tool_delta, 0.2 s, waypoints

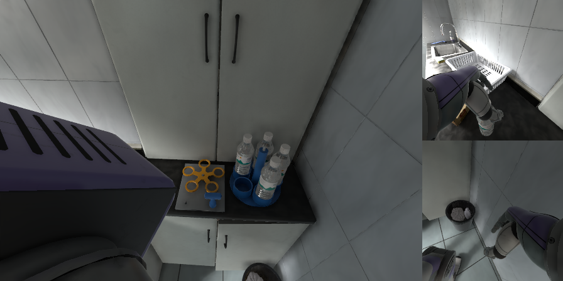R 248 840 -143, -28 96 5, 80 20 57, 25, tips 15 19 125, 15 75 126, 7 44 74, -10 40 66. L -426 372 337, 22 82 52, 92 0 -39, 36, tips 15 -11 124, 15 -82 126, 6 -43 74, -10 -40 66. Base. Head 40 40. Camera 1445, 0 64 77, 100 0 0

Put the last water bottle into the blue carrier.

R500500500t500500500i500500500m500500500r500500499 L485501491503499495501t500500500i500500500m500500500r500500500 B500500500
